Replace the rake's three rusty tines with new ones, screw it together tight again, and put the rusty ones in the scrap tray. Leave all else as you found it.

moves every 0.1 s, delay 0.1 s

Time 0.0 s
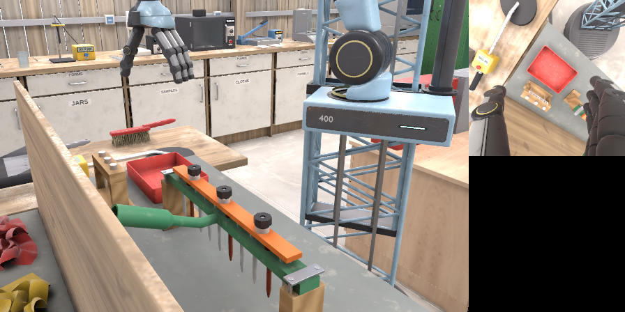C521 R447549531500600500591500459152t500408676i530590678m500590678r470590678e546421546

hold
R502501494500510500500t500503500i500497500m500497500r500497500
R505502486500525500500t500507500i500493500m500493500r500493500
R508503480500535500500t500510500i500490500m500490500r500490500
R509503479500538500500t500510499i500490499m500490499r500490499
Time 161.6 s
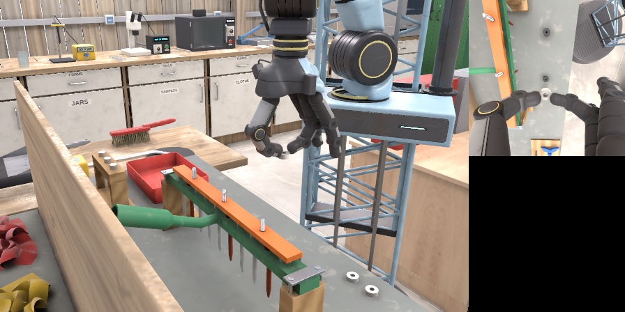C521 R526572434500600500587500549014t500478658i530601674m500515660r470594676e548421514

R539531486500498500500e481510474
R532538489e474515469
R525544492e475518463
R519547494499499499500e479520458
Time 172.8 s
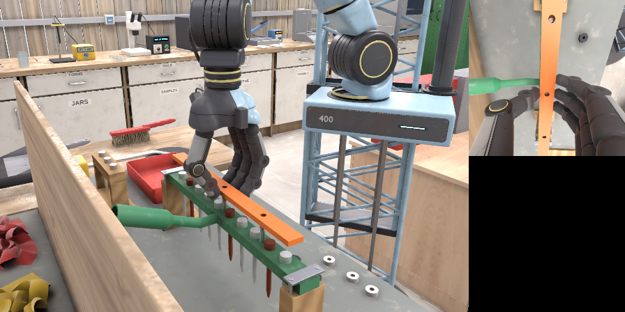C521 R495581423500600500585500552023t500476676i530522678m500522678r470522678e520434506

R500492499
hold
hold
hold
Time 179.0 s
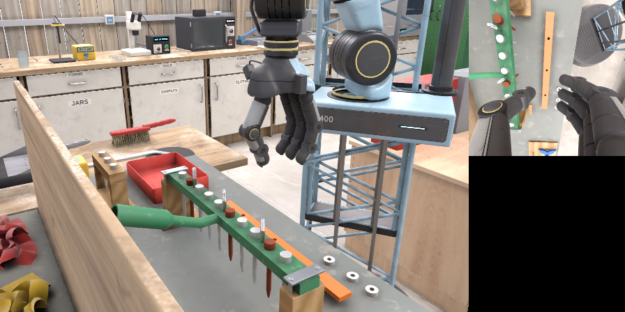C521 R520572438500600500585500552043t500466676i530531678m500532678r470532679e546421517

Rt500496501i500507502m500504501r500506501
Rt500481505i500530504m500519504r500523503
Rt500465506i500564497m500539504r500563496
Rt500453501i500574484m500547500r500576484
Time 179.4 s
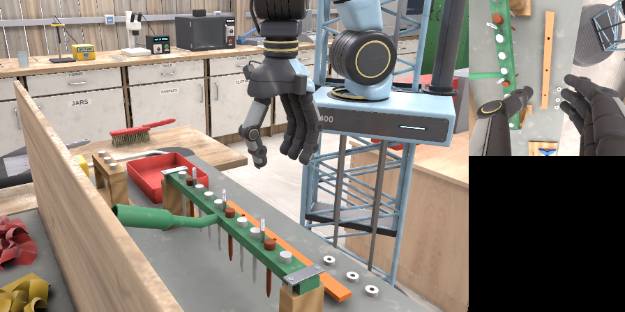C521 R520572438500600500585500552064t500456679i530550682m500544681r470547681e546421517

Rt500458496i500559476m500539496r500562477
Ri500531482m500522495r500527485
Rt500486495i500515489r500515488
Ri500507495
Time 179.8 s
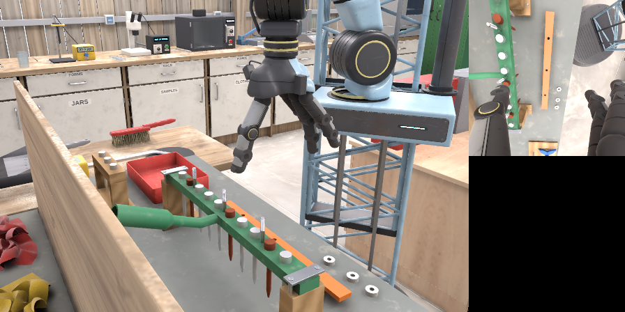C521 R520572438500600500585500552152t500412678i530621661m500589679r470617663e546421517

Rr500506495
R499500494500511500500t500502499m500497500
R497499486500527500500t500506500m500493500
R496499479500537500500t500509500m500490500
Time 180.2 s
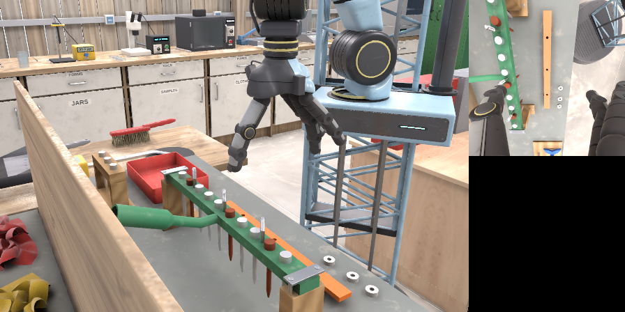C521 R519572437500600500591500542152t500410676i530624658m500588678r470624657e546421516

R496499478500540500500t500510500m500490500
R497500478500541500500t500509499m500490499
R497499478500542500500t500508499m500490499
R496499477500542500500t500506500m500490500
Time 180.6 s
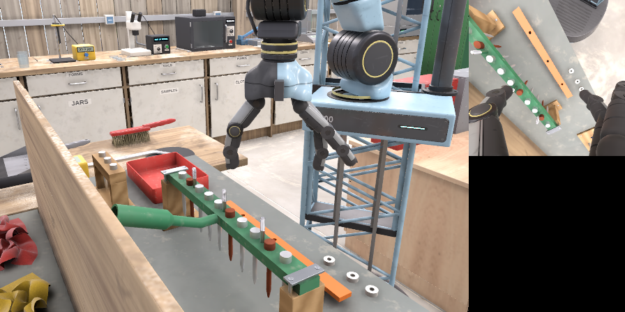C521 R518572427501600500599499484129t500422676i530624658m500574678r470624657e544423509

R496500477500542500500t500506500m500490500
R496500477500542500500t500507500m500489500
R496500477499542501500t500508500m500489500
R497500477499543501500t500508499m500489500
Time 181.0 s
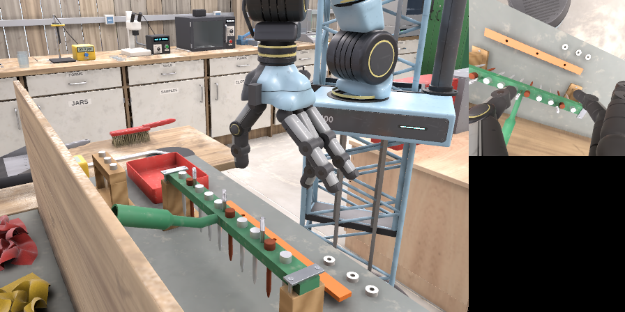C521 R516571418501600500571500430108t500430676i530624658m500561678r470624657e543425501

R497500477499543500500t500508499m500489500
R496501476500543500500t500508500m500488498
R496502477500543500500t500509500m500488492
R497503477500543500500t500510500m500489487
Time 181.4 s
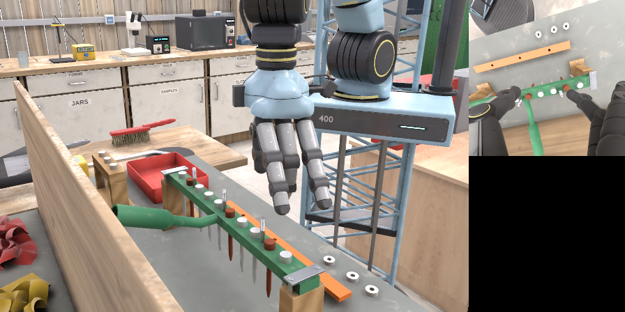C521 R515572408500600500516500401085t500438676i530624658m500547677r470624657e544427492

R497503478499543500500t500510500m500490485
R497505478499543501500t500509499m500491490
R497509478500543501500t500510495m500490495
R497512479500544500500t500511490m500490499
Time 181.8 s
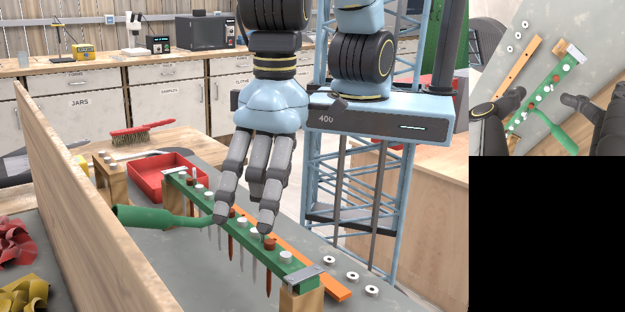C521 R513574399500600500454500411060t500449675i530624658m500533661r470624657e546430483

R497516485499539500500t500511486m500494500e500510480
R498517492499531500500t500510487m500495500
R500512497499519501500t500509491
R501505499t500508496
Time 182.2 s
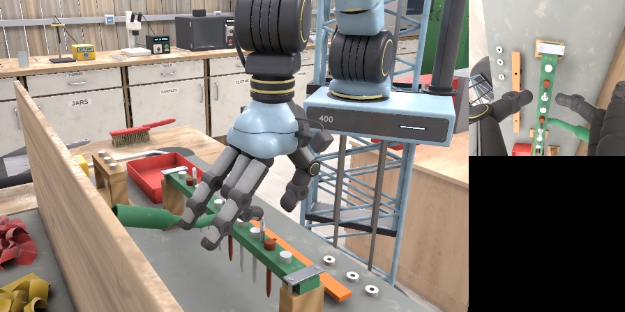C521 R512580393500600500416500446037t500464660i530624658m500524660r470624657e546435474

R501501500500501500500t500506499
Rt500505501
Rt500502501
hold
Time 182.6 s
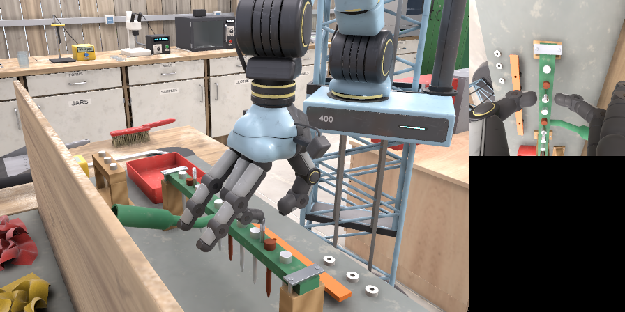C521 R512581393500600500414500448028t500471658i530624658m500523660r470624657e547435473

R500506501t500503500
R500516501t500504499i500499500m500494498r500498502
R500523500t500501500i500500499m500500499r500501500
R500524500t500501500i500502498m500501500
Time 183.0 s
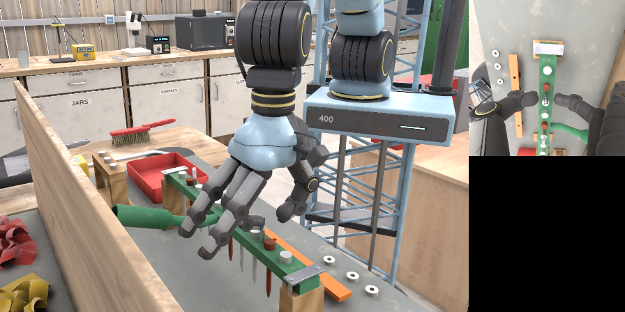C521 R512585393500600500414500448023t500474658i530622660m500521659r470624657e546436471

R500522501t500501500
R500518500
R500511500i500505496
hold
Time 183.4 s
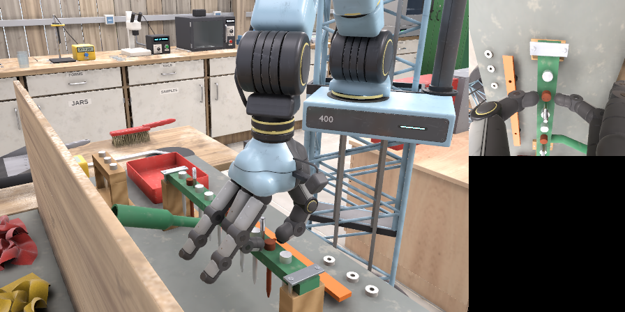C521 R513594393500600500414500448025t500474658i530622659m500523660r470625657e543440467

Ri500502498
R500500501
Rt500501500
Rt500504500m500496500
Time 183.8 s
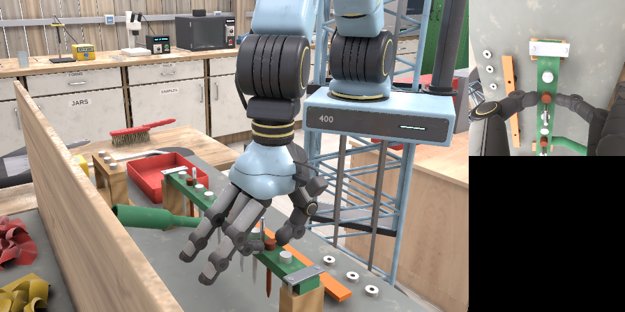C521 R513595393500600500414500448025t500475658i530625657m500523660r470625657e543440466

Rt500505500m500495500
hold
Rt500504500m500495500
Rt500498500m500499500
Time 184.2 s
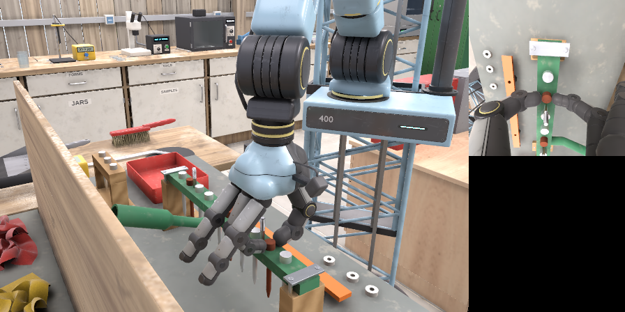C521 R512594393500600500414500448016t500479658i530625657m500518660r470625657e543440466

Rt500500499i500499501m500498499r500498501
Rt500502498i500494505m500495497r500495504
Rt500504497i500493506m500493496r500493506
R500492500i500492506m500494497r500492506
R500482500t500505499i500492506m500494498r500492506
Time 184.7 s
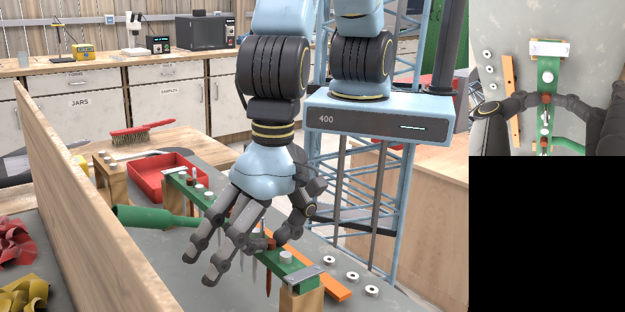C521 R512594393500600500414500448014t500479657i530619662m500516659r470620661e543440466

R500469500t500504499i500492506r500492506
R500460500i500492505r500492505
R500454500t500505498i500492505m500493497r500492505
R500453500i500492505r500492505
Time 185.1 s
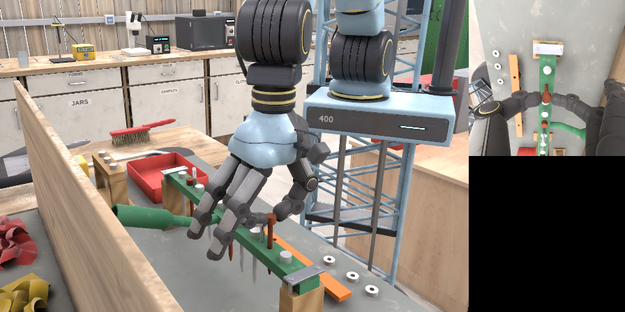C521 R512581393500600500414500448013t500480657i530609669m500516660r470609668e547436472

R500453500500500500500i500492505r500492505
R500454501i500492505m500492497r500492504
R495461514499500500500i500494503r500493504
R489471532498500500500i500497501r500494503
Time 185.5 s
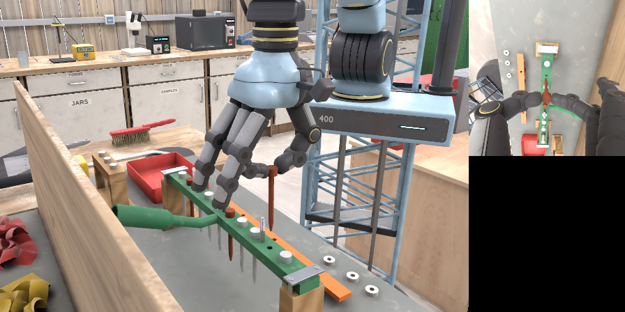C521 R512561394499600499414499448013t500480657i530600675m500516660r470600674e552429481

R483481547496500499500
R481488553495500498500i500498501m500492496
R480493554494500497500
R480496554494500498500
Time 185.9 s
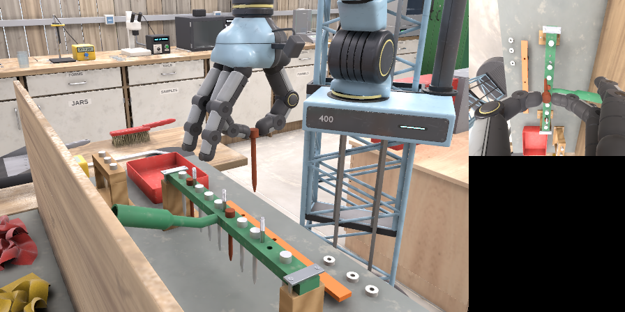C521 R505554413501600493414497448013t500480657i530597676m500516660r470595676e557422497

R480497555494500498500
R481497555494500497500
R480498554493500496500
R480499554493500496500
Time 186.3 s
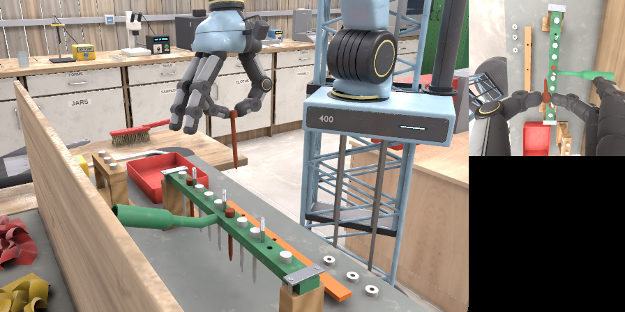C521 R497553435505598483414495449013t500480657i530596676m500516660r470595676e562418512

R480499555492500497500
R480500555492500497500
R480500555492500496500
R480501554493500496500
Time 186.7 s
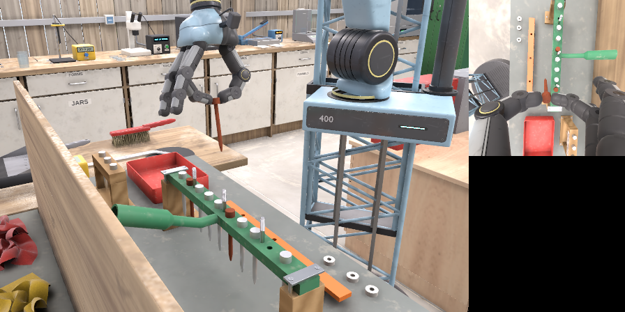C521 R489552458509595471414493449013t500480657i530596676m500516660r470595676e565417520

R480503554493500496500
R481505554493500496500
R480508554492501496500
R480510554492501497500
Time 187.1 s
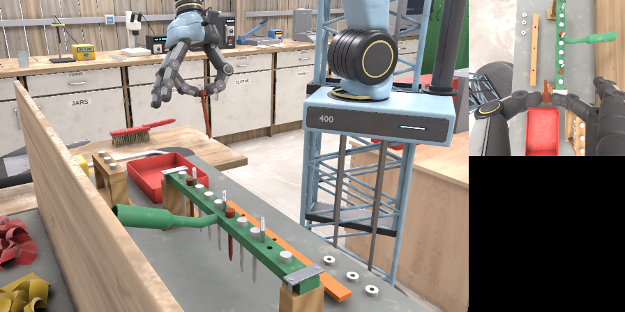C521 R481554481515590460413492451013t500480657i530596676m500516660r470595676e560417524

R481513553493500497500
R481516552493500496500e459511512
R481521550492501496500
R482526551492501496500
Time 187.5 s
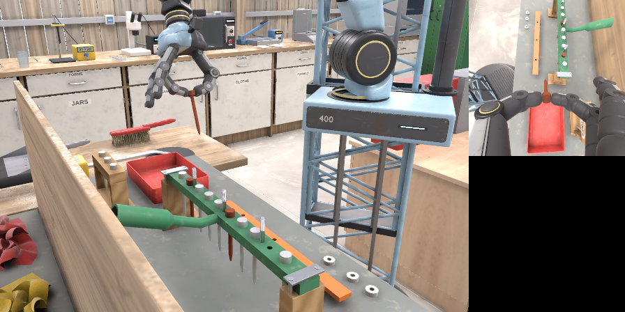C521 R473559502519584449413490452013t500480657i530596676m500516660r470595676e547420527

R483532546492500496500
R485537540493500495500
R488543533493500495500
R490548527493500496500
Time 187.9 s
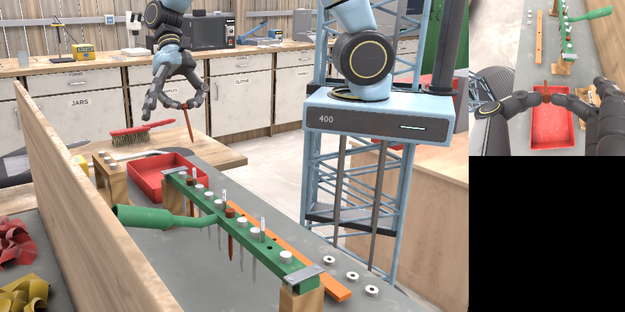C521 R466573520524576440412491454013t500480657i530596676m500516660r470595676e523430535

R493550518495500497500
R496550511497501498500
R498546505499501499500
R500540503
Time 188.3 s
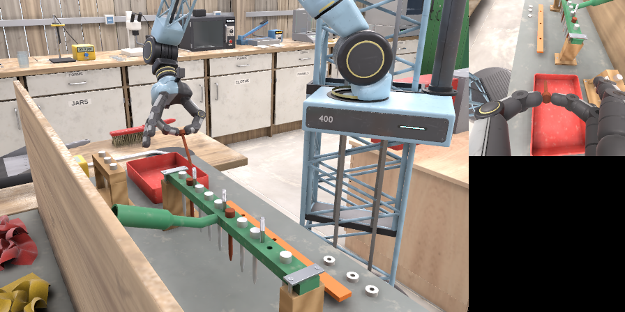C521 R464594527527570434411491455013t500480657i530596676m500516660r470595676e502445543

R500532500
R500525499500500501500
R501516500
R500507501
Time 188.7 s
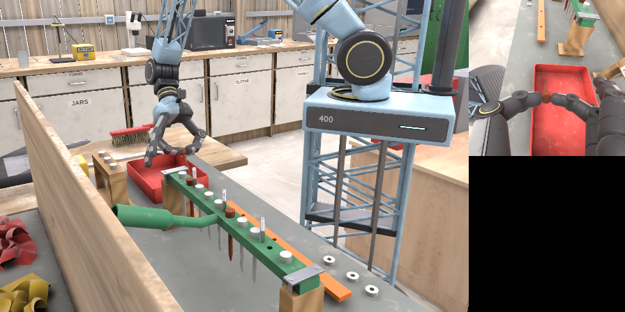C521 R464607527527570434411491454013t500480657i530596676m500516660r470595676e493455547

hold
hold
hold
Rt500504499i500499500
Rt500502499m500496498
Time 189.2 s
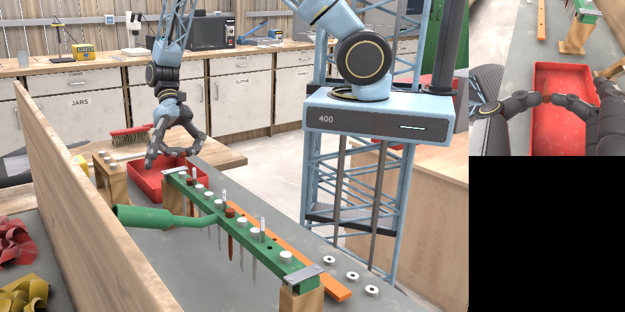C521 R464608528527570434411491455013t500480657i530596676m500516660r470595676e492456547

Rt500500499i500501500m500499500
Rt500499500i500501500m500501500
hold
Rt500499500m500501500
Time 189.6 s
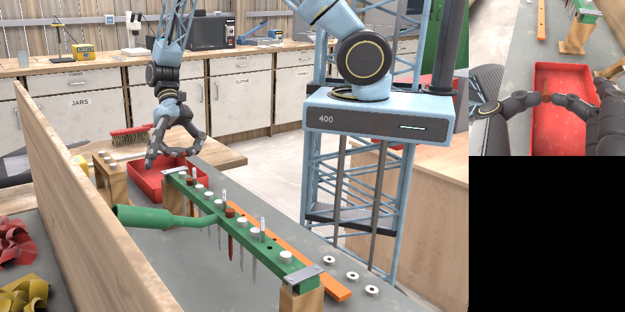C521 R464608528527570434411491455015t500479658i530596676m500517660r470595676e492456547

Rt500498500m500501500
Rt500495499m500505499
Rt500496500i500507497r500507497
Rt500498500i500516491m500504500r500517491
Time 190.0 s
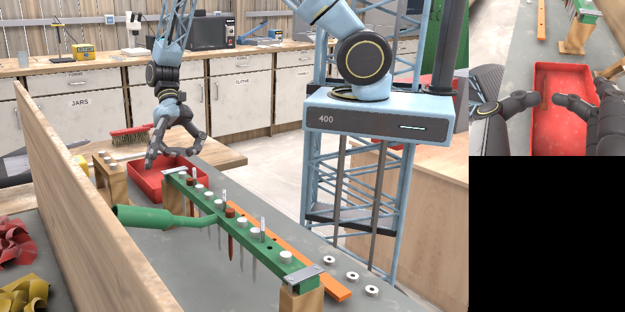C521 R464607528527570434411491455019t500477657i530596676m500519660r470595676e492456547

Ri500520487r500518489
R500494500501500500500i500516489r500514490
R500484499503500501500i500512491r500512491
R501476498507500504500i500508493r500511491
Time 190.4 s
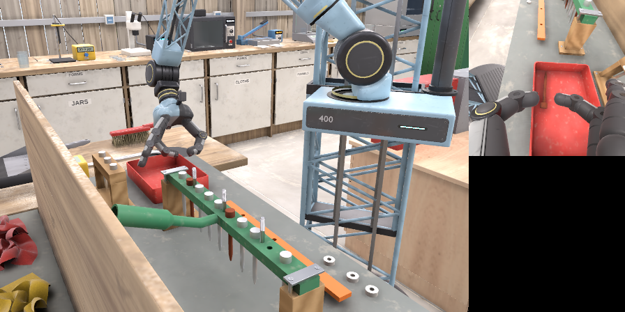C521 R464607528527570434411491455025t500475657i530615665m500523660r470613666e492455547

R500472498513500508500i500505495
R499470497517500510500i500504496r500504496
R494469494520499511500i500503497e551459469
R487469491523498511500i500503497e553463473
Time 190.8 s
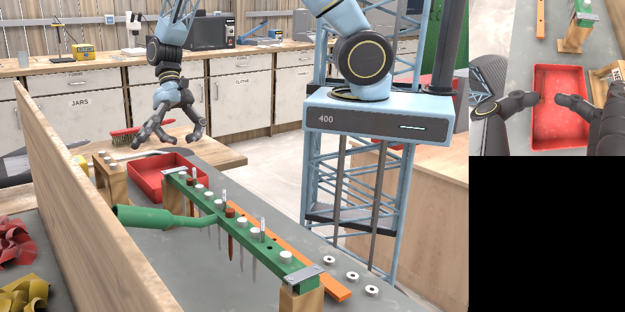C521 R463596527519582446412490454025t500475657i530620661m500523660r470623658e506441538

R479469489524499512500e549470476
R468473485520499509500i500503497r500501500e529484477
R456479482514499505500i500503497
R448488480511499502500i500503497
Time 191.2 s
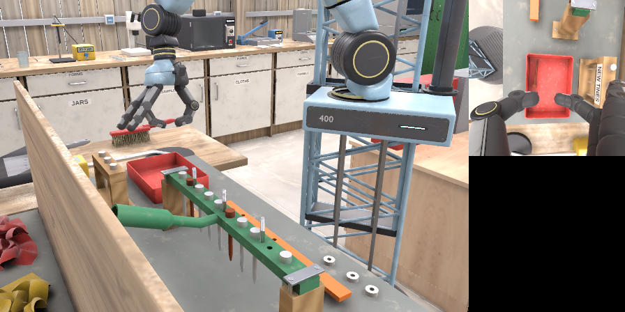C521 R455584523506596474414492449025t500475657i530618663m500523660r470625657e525429528

R447495480510500501500
R449499479510500502500i500505496
R448503480510500502500i500506495
R451508481509500503500i500505496
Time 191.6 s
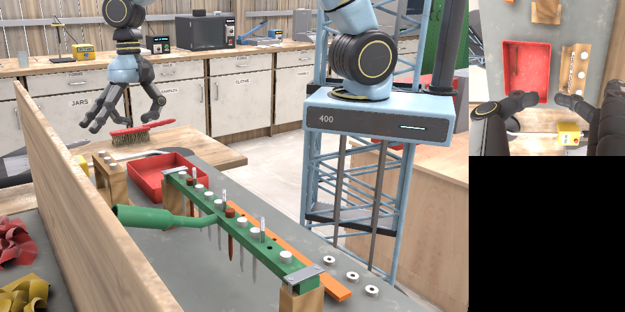C521 R433581516504599489414498448025t500475657i530616664m500523660r470625657e517435517

R456513483507500504500i500505496
R470516488504500504500i500505496
R483516494i500505496
R493511498
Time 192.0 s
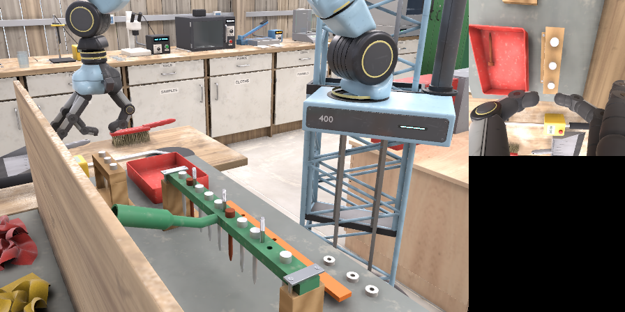C521 R415585509501600499414500448025t500475657i530622660m500523660r470625657e506444507

hold
hold
Ri500502498
R501501500
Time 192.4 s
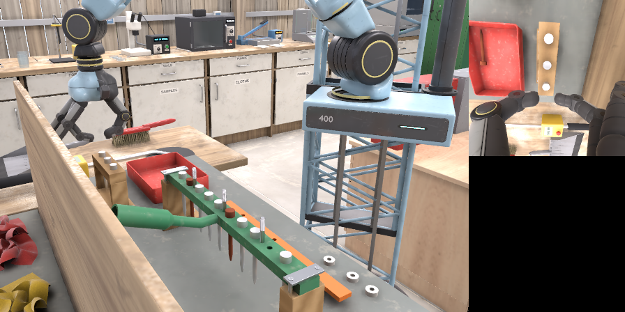C521 R413588508500600499414500448025t500475657i530623659m500523660r470625657e504446506

R500508500
R500516501i500503497
R500521501
R500521500
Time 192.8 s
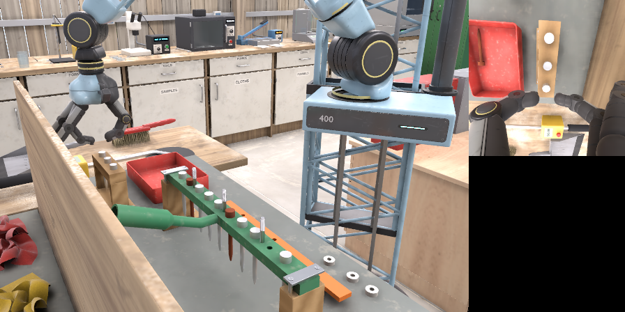C521 R413591509500600499414499448025t500475657i530623659m500523660r470625657e502447506

R500517500
R501515500
R500509501
hold
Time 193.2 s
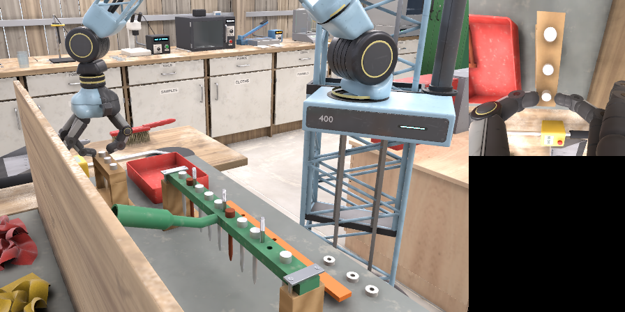C521 R414599509500600499414500448025t500475657i530623659m500523660r470625657e499451506

hold
Rt500500501
Rt500501501i500502498m500499501
Rt500504501m500496501
Rt500504500
Rt500504500m500495500
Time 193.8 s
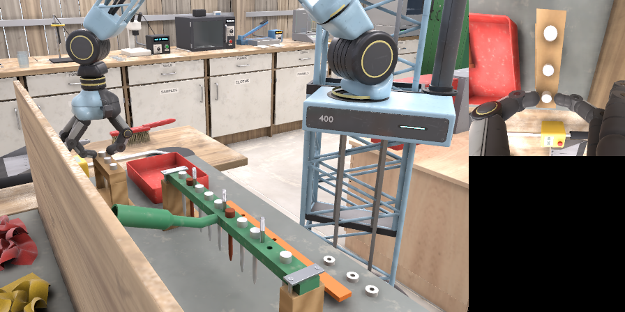C521 R413600509500600499414499448022t500476658i530622660m500522660r470625657e498451506

Rt500504500m500495500
Rm500495500
Rt500499500m500499500
Rt500500499i500502498m500497498r500498501
